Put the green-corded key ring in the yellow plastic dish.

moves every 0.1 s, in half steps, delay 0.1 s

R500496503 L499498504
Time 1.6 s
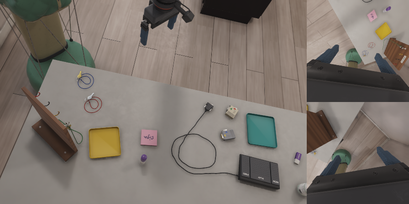C563 R358693322500600500424500435110e257645399 L527666395500600500424500434110e532632521

L493500499497488500500
L483502492493468501500
L470508482489446503500
R500496506 L458514475486424506500e483490483
L449522469484410510500e479484482
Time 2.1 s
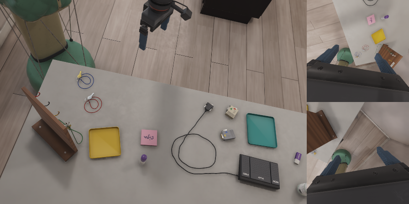C563 R359692322500600500424500435110e257645399 L521669391499600493454494412110e531630521

L446524466483404514500e479486482
L445530465482400518500e483488480
L443534463483396525500e482490479
L443538463484396530500e479488476
L443540463486396534500e477490475
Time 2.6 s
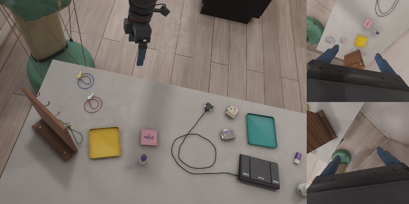C563 R359693322500600500424500435110e257645399 L506678380495597477543481412110e526624520

L445540465487398538500e476490473
L445542465490398544500e475490472
L446544466492402548500e473492467
L449544466494404551500e473494465
L449544466499404555500e469494460
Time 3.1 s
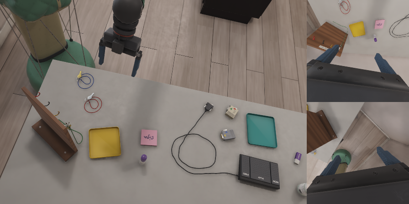C563 R359693322500600500424500435110e258645399 L492690370487591461598507483110e519619517

L449544466501408558500e467496456
L448548465506408562460
L449546466509412565460
L450546467510414566460
L450548467516416569460
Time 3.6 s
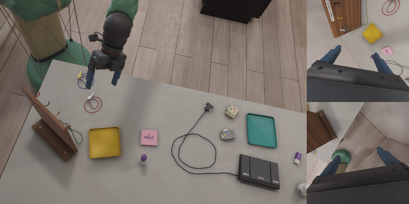C563 R359693322500600500424500435110e258645399 L479703360474582449561555558076e511617508

L450546467520422571468
L452546466523422574500
L453548465527424575500
L453546465531428576500
L456544467534434574500
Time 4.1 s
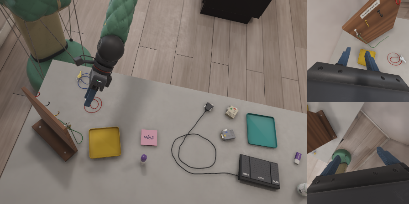C563 R359693322500600500424500435110e258645399 L466716350460572444471548582044e508623496

L460540469534440571500
L466532475533450561500
L475524480527462549500
L483510489517476531500
L492504497
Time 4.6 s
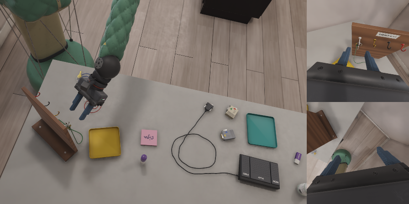C563 R359693322500600500424500435110e258645399 L458724343450565443426502567044e508632488

L499496501501498504500
hold
hold
L487510493
L477522483
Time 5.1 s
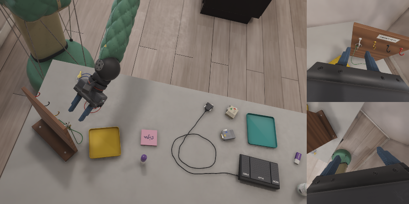C563 R359692322500600500424500435110e257645399 L457725342449564443425500566044e508633486

L472528477
L476524476499500499500
R499496504 L479520482
L486514489
L492508494500500500500
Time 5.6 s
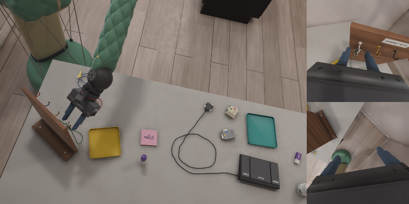C563 R358693322500600500424500435110e257645399 L452732336449564443425500566044e504638479

L496502499
R501496504
hold
L500496503500500500475
hold
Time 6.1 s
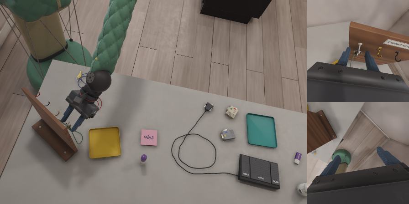C563 R359693322500600500424500435110e258645399 L451733335449564443425500567040e503639478

hold
hold
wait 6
L501494507
hold
hold
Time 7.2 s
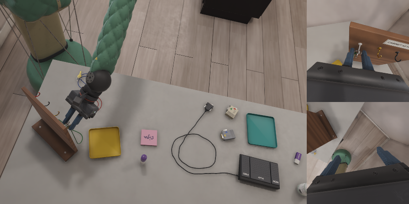C563 R359693322500600500424500435110e258645399 L451732335449564443425500566024e504638479

hold
L501494504511500489500
L500490506524500479500
L499486507530500473500e376450458
R496496504 L501486507530500470500e397474459
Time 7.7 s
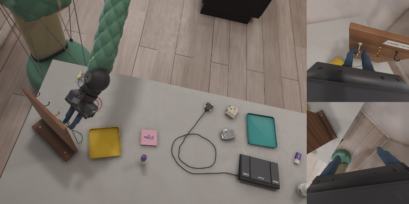C563 R359692322500600500424500435110e257645399 L451731336455574451425499567024e488628475

L507486507528500472500e418494460
R504496504 L508488508530498473500e428508459
L508490508530498473500e441520458
L506488508530500473500e450530456
L504484510530500473500e459536456
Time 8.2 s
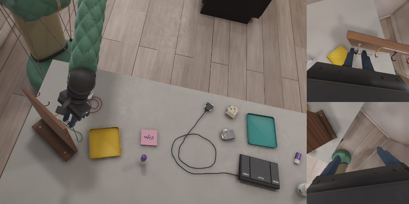C563 R359693322500600500424500435110e258645399 L452729337476593473425500566024e471626469

L507482513528500472500e467542456
R499494504 L513476518525500475500e479538465
L520470525523500480500e493534473
L521460527513500490500e514522489
L525448525e533516501
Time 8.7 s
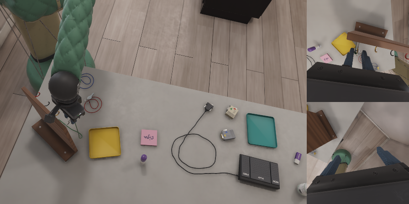C563 R358693322500600500424500435110e258644399 L455724341496600496425500566024e469628466

L530434518501500499500e545518506
L533426513e549530499
L535420499501500499500e538536490
L535420490e525544480
L538418484501500499500e511544475
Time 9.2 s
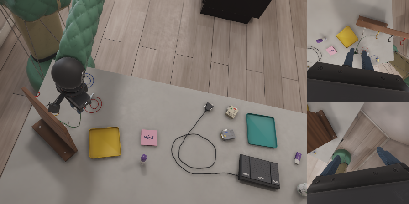C563 R359692322500600500424500435110e258645399 L464706343498600497425500566024e481630470

L541420484e496538470
R499496504 L548424486
L554438489501500499500
L554468494
L547494496e501550467
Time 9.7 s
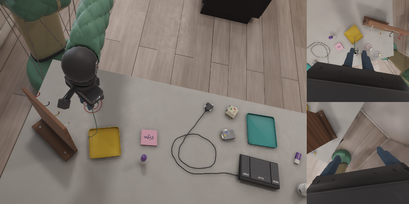C563 R358693322500600500424500435110e258645399 L476688338498600498425500566024e481634468

L533512499e508552472
R501496504 L521516501e506548472
L508508503e497538475
hold
hold
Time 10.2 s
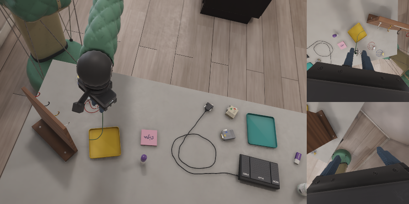C563 R359693322500600500424500435110e257645399 L482691337498600498425500566024e485638467

R499496504
hold
hold
hold
hold
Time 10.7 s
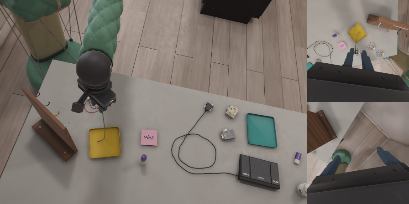C563 R359693322500600500424500435110e258645399 L482691337498600498425500566024e485638467

hold
hold
hold
hold
hold
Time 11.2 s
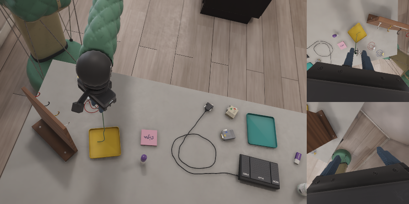C563 R358693322500600500424500435110e258645399 L482691337499600498425500566024e485638467

hold
hold
hold
L499532504499500501500
L499570504496500504500
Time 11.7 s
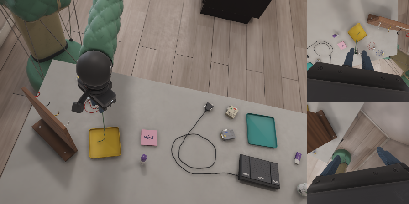C563 R359693322500600500424500435110e258645399 L482691337498600498425500566024e486638467

L500600506494500506500
L503604506492500506500
L501612507492500506500
L501608507494500506500
L503614508494500506500
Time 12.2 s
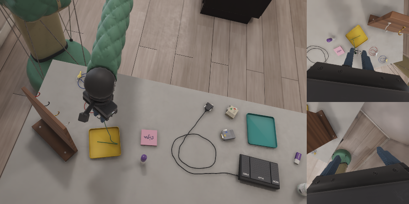C563 R359693322500600500424500435110e257645399 L482719338494600493425500566024e497647468

L504614510494500506500
L510610513
L511610514e510562479
L510608516
L511606517
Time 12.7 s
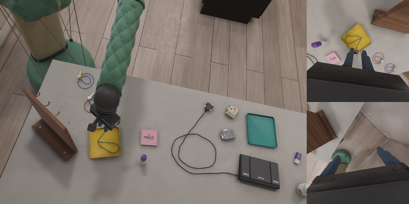C563 R359693322500600500424500435110e257645399 L484749340491599490425500566024e504658467

L514600517
L514588517
L510570516
L506552508
L496534499
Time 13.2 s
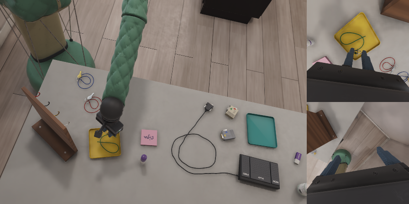C563 R359693322500600500424500435110e257645399 L487773343491599490425500566024e507668466

L486522489
L479514479
L473510473
L470512473
L472516475497500500500
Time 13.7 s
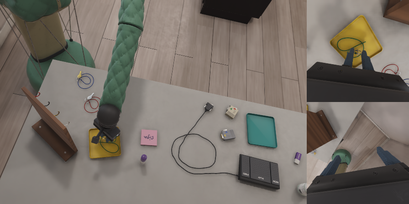C563 R358693322500600500424500435110e257645399 L482779338491599490425500566024e502675460

L476520476
L480520480
L484520487
L492516492
hold
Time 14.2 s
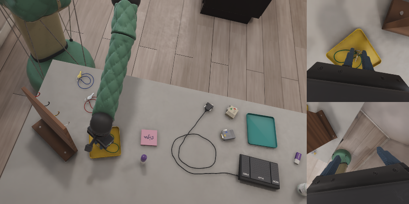C563 R359693322500600500424500435110e257645399 L477785332491599489425500566024e497681455

L497500503
hold
hold
hold
L500498503500500500513
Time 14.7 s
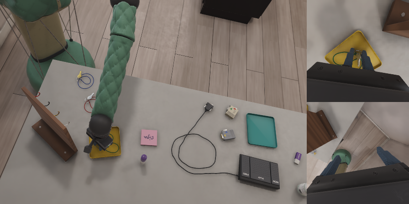C563 R358692322500600500424500435110e257645399 L476785332491599489425501566024e497681455

hold
L500496503
hold
hold
L503482506
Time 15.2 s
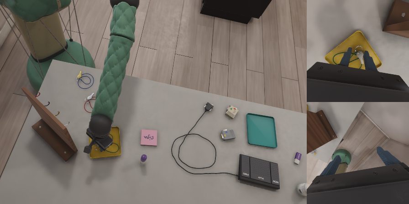C563 R359693322500600500424500435110e257645399 L476785331491599489425500566037e497681455

L504464507500500500540
L511436514500500500540
L516412521500500500540
L524396527500500500533
L527394533
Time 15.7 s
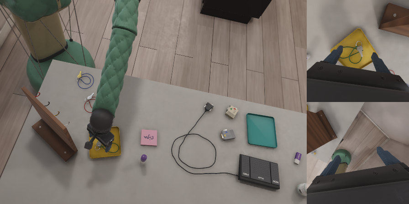C563 R359693322500600500424500435110e257645399 L479772334491599489425500566108e500670460

L527406533
L521426527
L514456517
L506478508
hold
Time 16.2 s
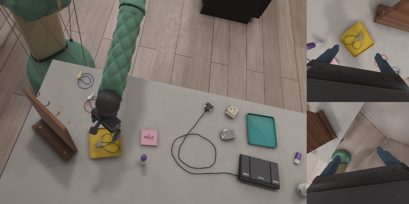C563 R358692322500600500424500435110e257645399 L484753340491599489425500566110e505659467

hold
hold
hold
hold
hold
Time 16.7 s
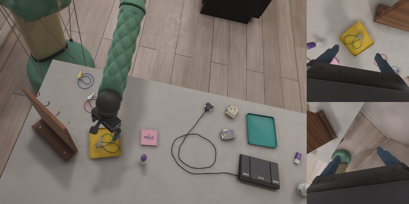C563 R359692322500600500424500435110e257645399 L484753340491599490425500566110e505659467

hold
hold
hold
hold
hold
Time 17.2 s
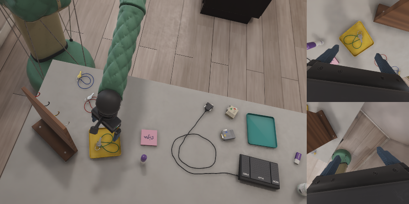C563 R359693322500600500424500435110e257645399 L484753340491599490425500566110e505659467

hold
hold
hold
hold
hold
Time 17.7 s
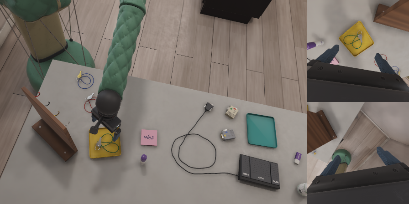C563 R359693322500600500424500435110e257645399 L484753340491599490425500566110e505659467

done
